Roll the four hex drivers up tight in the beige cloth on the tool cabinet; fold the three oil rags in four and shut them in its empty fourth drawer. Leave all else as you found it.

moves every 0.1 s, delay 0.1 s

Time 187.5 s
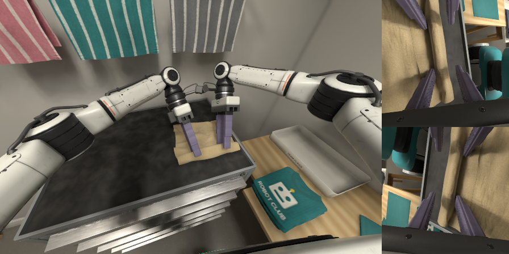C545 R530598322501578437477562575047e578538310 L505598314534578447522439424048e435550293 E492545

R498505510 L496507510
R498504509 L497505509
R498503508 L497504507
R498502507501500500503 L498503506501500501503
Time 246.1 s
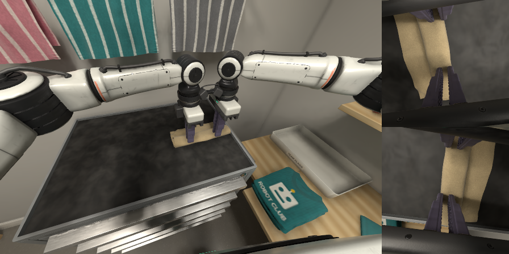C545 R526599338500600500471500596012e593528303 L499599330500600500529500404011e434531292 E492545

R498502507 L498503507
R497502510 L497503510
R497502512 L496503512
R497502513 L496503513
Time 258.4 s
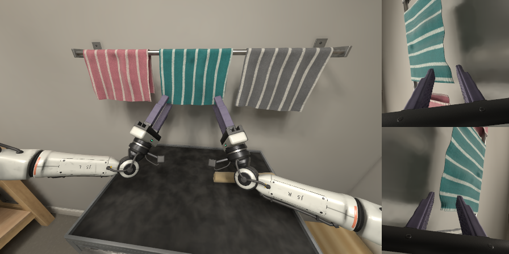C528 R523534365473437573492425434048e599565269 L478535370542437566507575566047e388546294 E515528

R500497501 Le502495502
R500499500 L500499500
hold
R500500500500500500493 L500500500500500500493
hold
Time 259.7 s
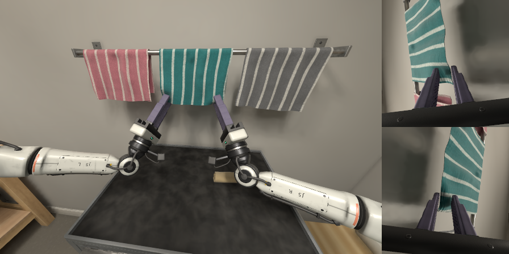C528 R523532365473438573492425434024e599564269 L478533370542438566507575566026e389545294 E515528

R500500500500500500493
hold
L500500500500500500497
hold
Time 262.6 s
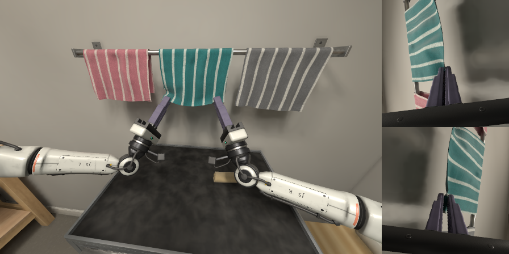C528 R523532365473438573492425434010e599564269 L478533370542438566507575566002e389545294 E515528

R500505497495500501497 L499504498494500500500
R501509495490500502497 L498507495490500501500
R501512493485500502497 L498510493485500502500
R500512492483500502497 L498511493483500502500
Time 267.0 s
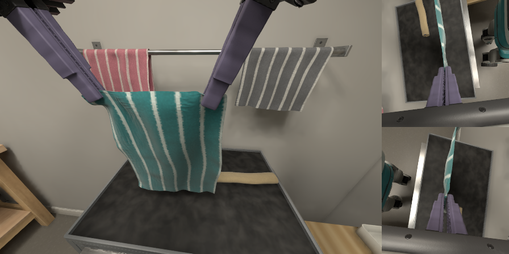C528 R507516298468593520511482598007e585497262 L460516304535593512490517402002e385502271 E515528

hold
hold
hold
hold
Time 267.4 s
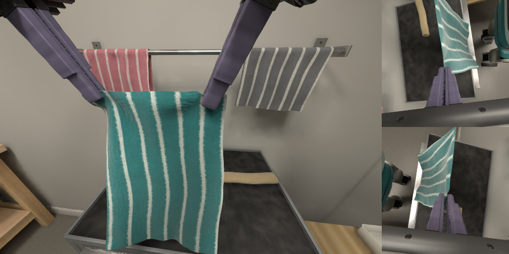C528 R507516298468593520511482598007e585497262 L460516304535593512490517402002e385502271 E515528

hold
hold
hold
hold
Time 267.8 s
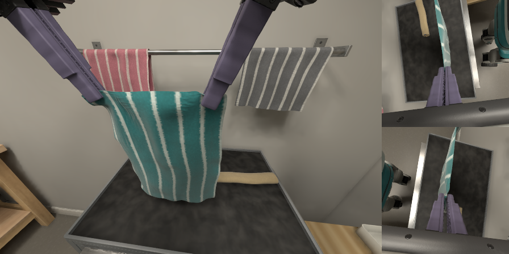C528 R507516298468593520511482598007e585497262 L460516304535593512490517402002e385502271 E515528

hold
hold
hold
hold
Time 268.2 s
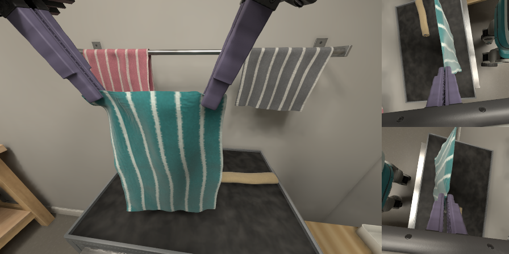C528 R507516298468593520511482598007e585497262 L460516304535593512490517402002e385502271 E515528

hold
hold
hold
hold
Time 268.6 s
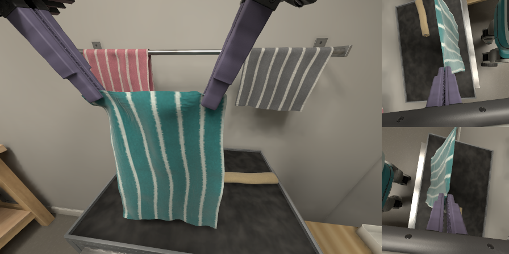C528 R507516298468593520511482598007e585497262 L460516304535593512490517402002e385502271 E515528

hold
hold
hold
hold
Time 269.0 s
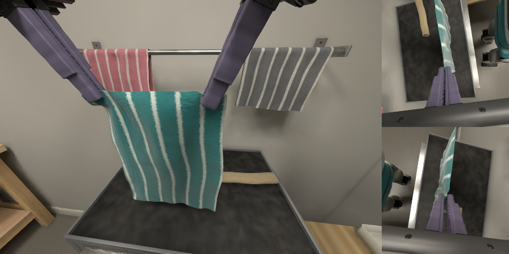C528 R507516298468593520511482598007e585497262 L460516304535593512490517402002e385502271 E515528

hold
hold
hold
hold
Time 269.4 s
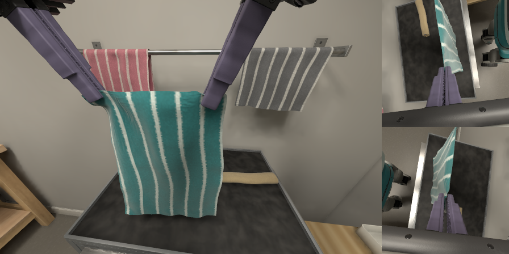C528 R507516298468593520511482598007e585497262 L460516304535593512490517402002e385502271 E515528

hold
hold
hold
hold
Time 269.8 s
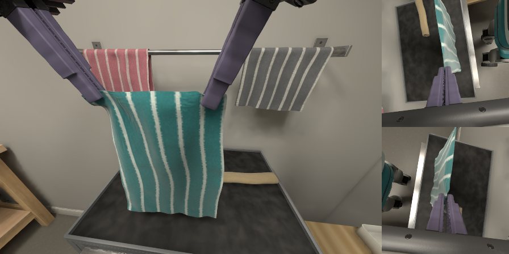C528 R507516298468593520511482598007e585497262 L460516304535593512490517402002e385502271 E515528

hold
hold
hold
hold
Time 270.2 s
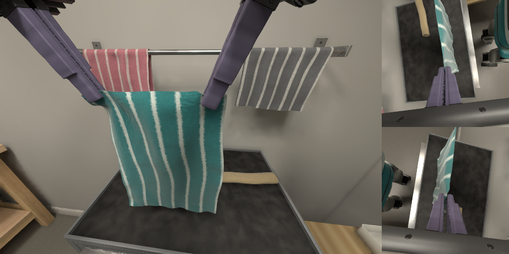C528 R507516298468593520511482598007e585497262 L460516304535593512490517402002e385502271 E515528

hold
hold
hold
hold
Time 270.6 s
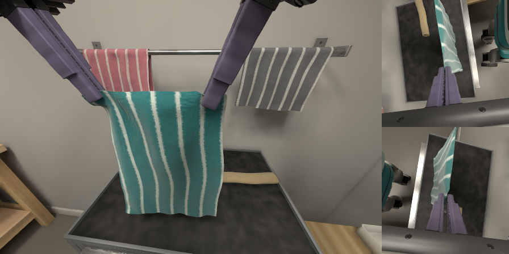C528 R507516298468593520511482598007e585497262 L460516304535593512490517402002e385502271 E515528

hold
hold
hold
hold
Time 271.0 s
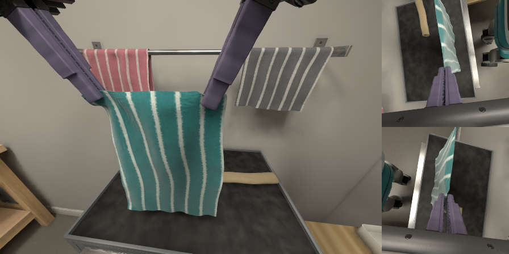C528 R507516298468593520511482598007e585497262 L460516304535593512490517402002e385502271 E515528

hold
hold
hold
hold
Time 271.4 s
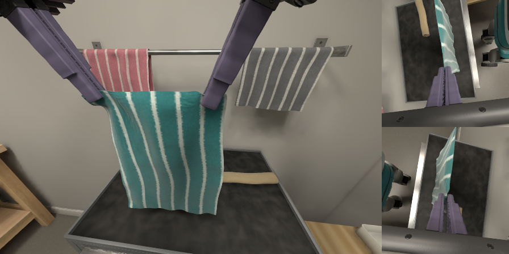C528 R507516298468593520511482598007e585497262 L460516304535593512490517402002e385502271 E515528

hold
hold
hold
hold
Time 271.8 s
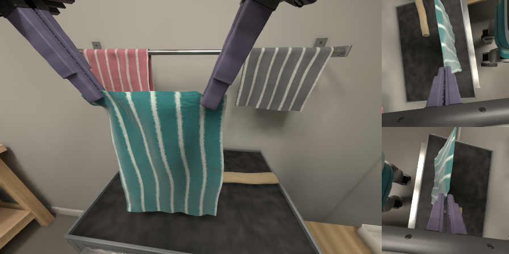C528 R507516298468593520511482598007e585497262 L460516304535593512490517402002e385502271 E515528

hold
R500502503 L500503503
R501506506501500500500 L501506506501500499500
R501512512503500500500 L501512512503500499500
R501517517504500500500 L501518517504500500500
R502519519504500499500 L502520519503500500500
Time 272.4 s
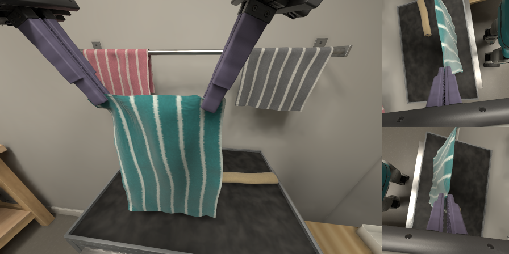C528 R507520302468592523511479597007e587500264 L461520308536592515490520403002e384506273 E515528

R502519520504500499500 L502519519503500499500
R502519520504500500500 L502519519504500499500
R502519519504500500500 L502519519505500500500
R502519519504500500500 L502519519504500500500
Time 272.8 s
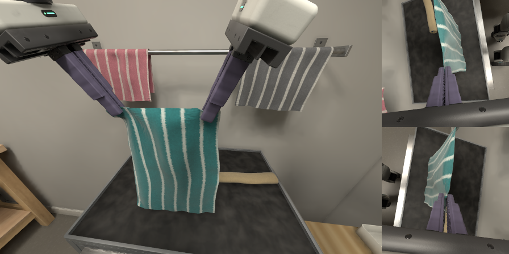C528 R508529311469591528510474596007e589506266 L462528316537591520490525404002e382510274 E515528

R503519520504500499500 L502519520504500499500e496507500
R503518520504500499500 L502518520504500499500
R502518520504500500500 L501518519505500499500
R502518520505500500500e505508502 L502519520504500500500
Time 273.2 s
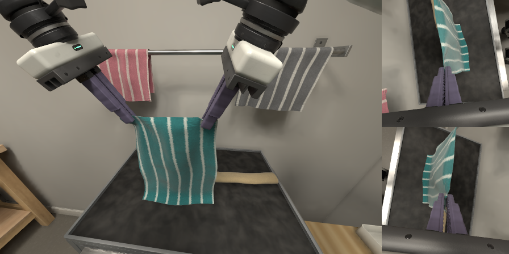C528 R509537320469589533510468594007e591511268 L462537325537589525490531405002e380514275 E515528

R502518519505500500500 L502518520504500500500
R502518519504501499500 L502518519504500499500
R502519520504500499500 L502518519505500499500
R502518520504500500500 L502519520504500499500
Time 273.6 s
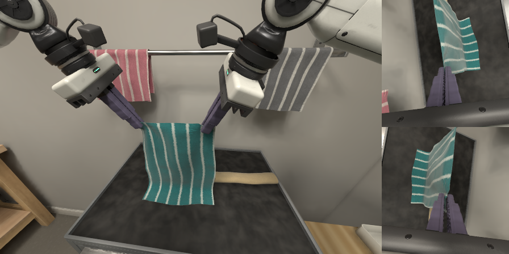C528 R510544327470587539510463592007e592514269 L463544332538588530490536407002e380517276 E515528

R503518520504500500500 L502519520504500500500
R503518522503500500500 L502518522504499500500
R502519523503500500500 L502518523503499499500
R502518524503500500500 L503518524503500499500
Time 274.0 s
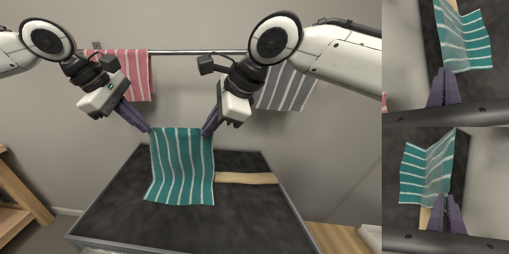C528 R511553337470585543510458590007e592519271 L464553342538586535490541409002e380520278 E515528

R503518525503500499500 L503518525504500500500e504501506
R504518524503501499500 L503518523504500500500e504500505
R503518521504501500500 L502518521503500499500
R502519517504500500500e501508502 L501519517503500499500
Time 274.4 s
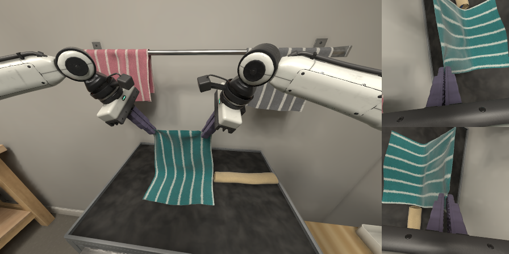C528 R512562348471583547510454588007e590526274 L465562353538584539490546412002e382521282 E515528

R501519513 L501519513503500500500
R501520505 L501520505
R500521498499500500500 L500521497499500500500
R499521489498500500500 L498521488497500500500
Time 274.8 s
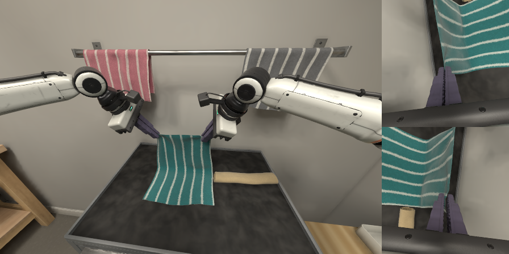C528 R512571353471582549510451587007e591530275 L466571357539583541490548413002e381524282 E515528

R498521481496500500500 L498521482496500500500
R498520478495500501500 L498520479495500500500
R497520478494500501500 L497519478494500501500
R497518479494500501500 L497518478494500501500
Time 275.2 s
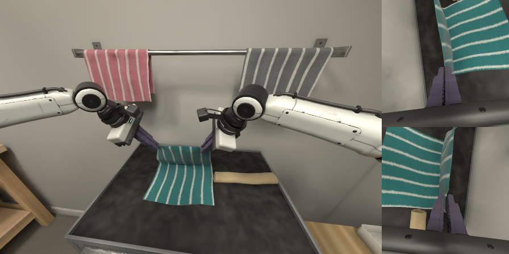C528 R512580345470584545510456589007e594534274 L465580350539585536490542410002e378528280 E515528

R498517478493500501500 L497517478494500501500
R498516476493500500500e504503498 L497516477494500501500
R497515477494500500500e504501498 L498514477494500501500e496502494
R498510482496500500500 L498510482495500500500
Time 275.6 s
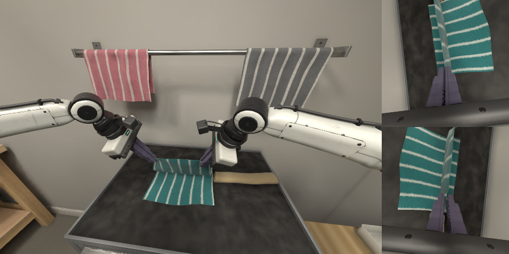C528 R510587335470588536510465593007e596535273 L464587340537588528490534407002e376530278 E515528

R499506489497500500500 L499506488497500500500
R500503495
hold
hold
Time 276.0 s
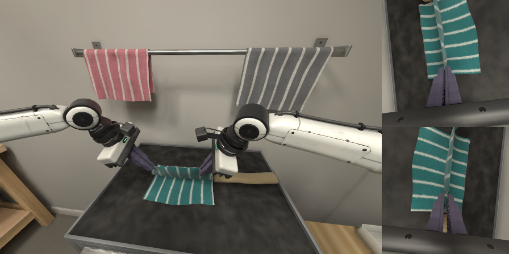C528 R510589331470589533511468594007e597535273 L463589335537589525490531405002e376531277 E515528

hold
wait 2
R500502499 L500503498499500500500
R501506496499500501500 L501506495
R502512492498500501500 L502511490498500500500
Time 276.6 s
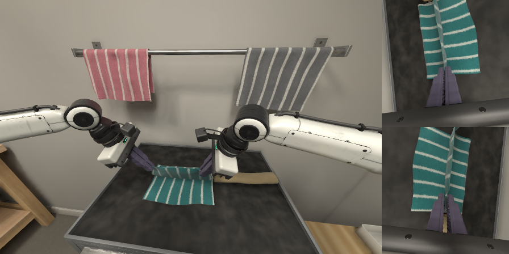C528 R510590330469589533511469594007e597536273 L463590334537590524490530405002e376531277 E515528

R502516489497500500500 L502516487497500501500
R502517489497500500500 L502517486497500501500
R502515489497499501500 L502516487497500500500
R502514489496499501500 L502515488497500500500
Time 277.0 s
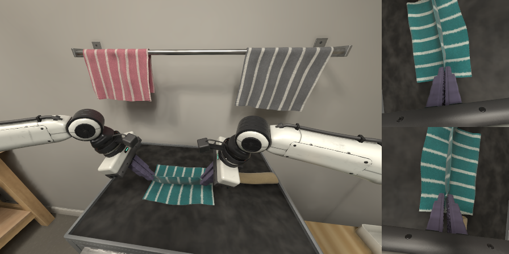C528 R511597325468590529510473596007e600540272 L464597329536591521490526404002e375533277 E515528

R502513490 L502514489497500500500
R501512492498500500500 L501512490
R501512492498500500500 L501511490498500500500
R501511492 L501510491
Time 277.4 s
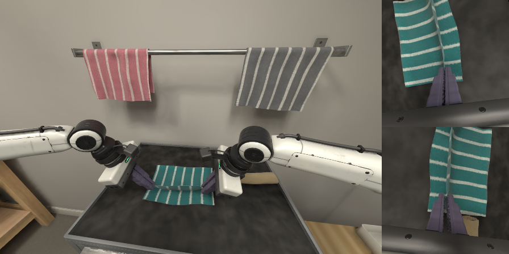C528 R512602322468591526510477597007e601542271 L465602325537591518490523403002e375534276 E515528

R501510493499500500500 L501510491
R501509494498500500500 L500509492499500500500
R500508494 L500508493498500500500
R500505496 L500506495
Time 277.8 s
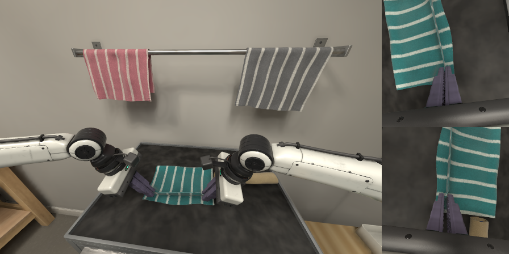C528 R512607318468592523510479597007e602545270 L465607321536592516490521403002e374535276 E515528

R500503498499500500527 L500503497499500500532
hold
L500501500
hold
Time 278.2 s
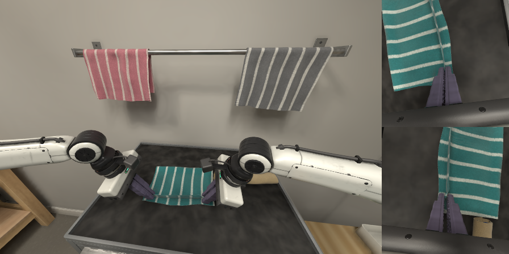C528 R512608318468592523510480597021e602545270 L465608320536592515490520403004e374536276 E515528

hold
hold
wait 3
R500498500 L500498500
R500495499 L500495499499500501500
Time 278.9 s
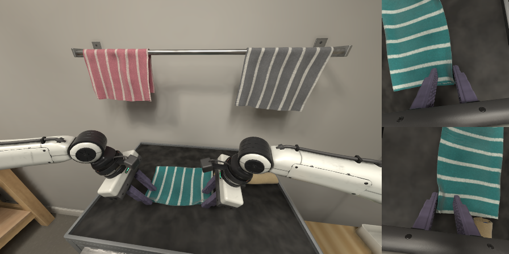C528 R512608318468592523510480597034e602545270 L465608320536592515490520403034e374536276 E515528

R500490499499501500500 L500490499
R501487499497501500500 L500487499498500501500
R500485498497500500500e498488501 L500485499497500501500
R500486498498500499500 L500486499498500501500
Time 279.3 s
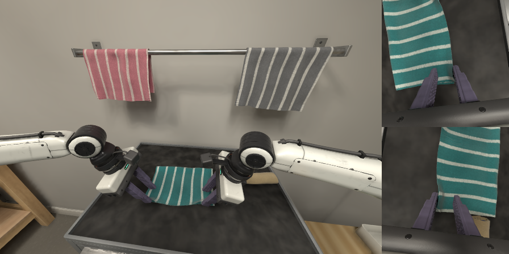C528 R512603317468593520511482598034e601542271 L465603319535593513490517402034e375534277 E515528

R500490499498500499500 L500490499498500501500
R499494499 L500494500
R500497500
L500499500
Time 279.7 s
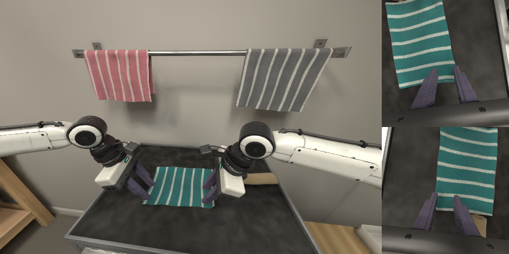C528 R512600317469593518511484598034e600540271 L465600319534593511490515402034e376533277 E515528

hold
hold
R499499500499502500500 L501499503500502501500
R498498499498505500500 L502499507499506502500
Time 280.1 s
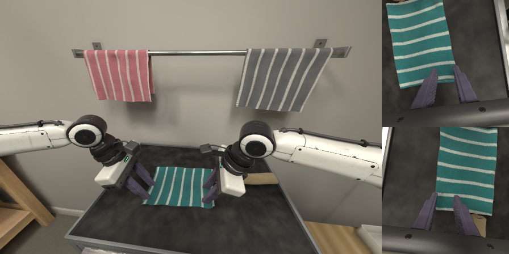C528 R512599317469593518512485598034e600540271 L465599320534594510488515402034e376532278 E515528

R495497499497510499500 L504498514499510503500
R493497498497515498500 L505497519499514504500
R492497498496516498500 L506496521498516504500
R493497498495516498500 L507497520498517504500
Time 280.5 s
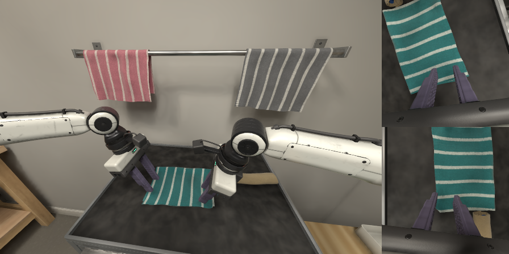C528 R509598316475595519530489595034e596538274 L467598327530595502468511406034e384528287 E515528

R493498499496516498500 L507498518499517504500
R492499498496516498500 L507498517499517504503
R492499498496516498500 L508499515499516505500
R492499499496516499500 L509499514499516505500
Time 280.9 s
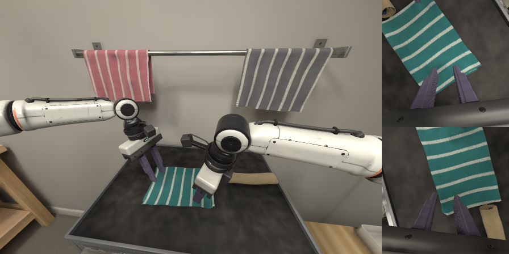C528 R506597315482597518553494585034e588535277 L471597335522597492445506417034e395525296 E515528

R493499499496516499500e484492505 L509500512500516504500
R492500500496517499500 L510501510501517503503
R490500501498517500500 L511501509503517502500e520495510
R490501501499516500500 L512502509504516502500e519495509
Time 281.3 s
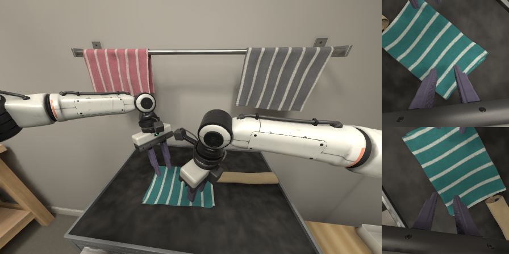C528 R502597315488598517573497569034e582532279 L475597339515598488425503434037e405524303 E515528

R490503502499516500500 L514503509504516502500
R489504503499517501503 L515504509504517502500
R488504503499517501500 L516504509504517502500
R488504503499517500500 L516504508504516502500
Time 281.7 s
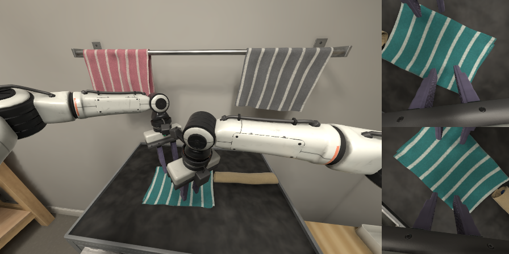C528 R497598316492598518588499548034e574531281 L482599343509599491410504456037e414524307 E515528

R489504503500517500500 L516505507504516502500
R490505503500516501500 L514505507504517502500
R491506503499516501500 L513506506504517502500e517499504
R492506503499517500500 L512506506504516502500
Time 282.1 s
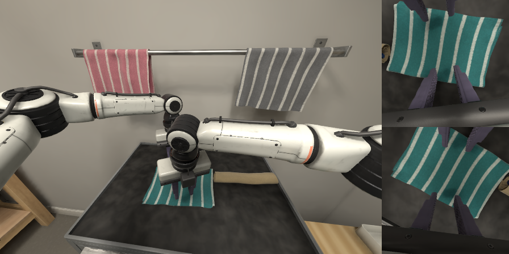C528 R493600317496598518597499524037e567532283 L488601346503600495402502480037e423524310 E515528

R492506502499517500500 L509506505504516502500
R494506502499516501500e488499501 L507507503503516502500
R496507502500514501500 L505507503503512501500
R497507501500511500500 L504507502502507500500
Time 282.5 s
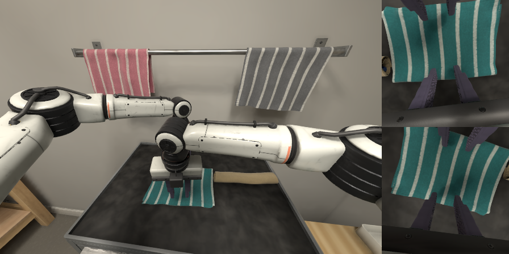C528 R490603318500598517600500500037e561532283 L491604348500600499400500503037e427525311 E515528

R497508500500507500500 L502509501500504500500
R498509500500504500500 L501510501500503500500
R499511500500503500500 L502511501500503500500
R499511500500503500500 L502511500500503500500
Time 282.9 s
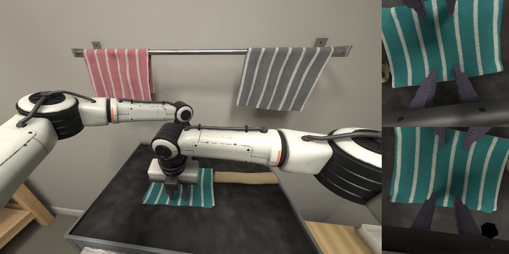C528 R489607318502599517600500491037e559534283 L492608349500600499400500509037e428528312 E515528

R499508500 L501509500
R500505500500501500500 L500506500500501500500
R500503500500501500497
hold
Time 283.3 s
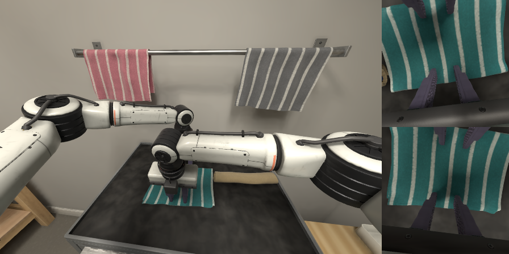C528 R489609319502598517599500489037e559535284 L492610349500600500401500510037e429529313 E515528

hold
R500502500500500500493 L500504500500500500493
hold
hold
